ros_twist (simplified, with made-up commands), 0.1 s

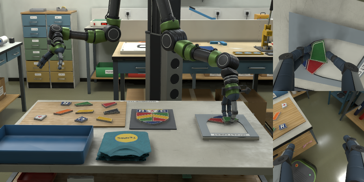R 542 -149 998, 54 36 -76, 52 -85 -2, 126, tips 0 -75 146, 12 74 147, -12 74 147. L 30 756 888, -3 -4 -100, 38 92 -5, 39, tips 0 28 146, 12 -26 146, -12 -29 146. Base. Camera 1111 1886 1435, -46 -84 -27, -87 48 0

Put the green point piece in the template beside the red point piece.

right_twist: {linear: {x: 0.000, y: -0.004, z: 0.000}, angular: {x: 0.00, y: 0.00, z: 0.00}}
right_gripper: {position: 0.126}
right_thumb: {thumb_x: 0.000, thumb_y: 0.000, thumb_z: 0.000}
right_index: {index_x: 0.000, index_y: 0.000, index_z: 0.000}
right_middle: {middle_x: 0.000, middle_y: 0.000, middle_z: 0.000}
left_twist: {linear: {x: 0.003, y: -0.004, z: -0.018}, angular: {x: -0.38, y: 0.02, z: 0.00}}
left_gripper: {position: 0.023}
left_thumb: {thumb_x: 0.000, thumb_y: 0.000, thumb_z: 0.000}
left_index: {index_x: 0.000, index_y: 0.000, index_z: 0.000}
left_middle: {middle_x: 0.000, middle_y: 0.000, middle_z: 0.000}
cmd_vel: {linear: {x: 0.000, y: 0.000}, angular: {z: 0.00}}
